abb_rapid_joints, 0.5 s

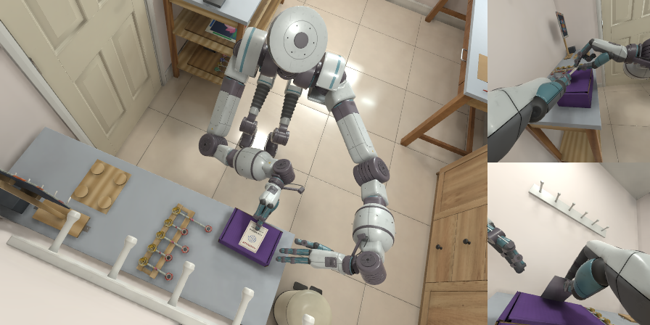R joints 93 6 -52 106 -42 -86 67, 887 75 142, 87 -11 -48, 43 -31 85, 0, tips 21 52 152, 25 68 154, 9 56 78. L joints 124 37 -55 51 111 -96 -45, 916 294 101, -22 -22 -95, -37 92 -13, 35, tips 72 -128 91, 37 -177 120, 6 -190 126. Torso joints 195. Base. Camera 1173 -42 1285, -41 -1 -91, -29 95 12
T_ROB_R: MoveAbsJ [92.8,6.0,-51.7,105.7,-41.8,-86.0,67.1], vmax, fine, tool0;
T_ROB_R: g_MoveTo 0.0;
T_ROB_R: Set_thumb [21.4,52.2,151.8];
T_ROB_R: Set_index [24.7,68.0,153.8];
T_ROB_R: Set_middle [8.7,56.1,78.2];
T_ROB_L: MoveAbsJ [124.2,37.1,-54.7,50.6,110.9,-95.9,-45.3], vmax, fine, tool0;
T_ROB_L: g_MoveTo 35.3;
T_ROB_L: Set_thumb [72.2,-127.7,91.4];
T_ROB_L: Set_index [37.1,-177.1,119.6];
T_ROB_L: Set_middle [6.4,-189.7,125.7];
Set_torso [194.6];
Set_base [0.0,0.0,0.0];

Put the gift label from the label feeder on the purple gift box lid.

T_ROB_R: MoveAbsJ [89.9,6.9,-53.6,107.4,-43.9,-86.4,68.7], vmax, fine, tool0;
T_ROB_R: Set_thumb [23.4,60.2,149.8];
T_ROB_R: Set_index [25.7,60.9,151.5];
T_ROB_R: Set_middle [8.7,55.6,78.4];
T_ROB_L: Set_thumb [73.1,-127.2,91.4];
T_ROB_L: Set_index [37.2,-176.5,120.3];
T_ROB_L: Set_middle [6.3,-189.8,125.7];
Set_base [-0.1,0.0,0.0];
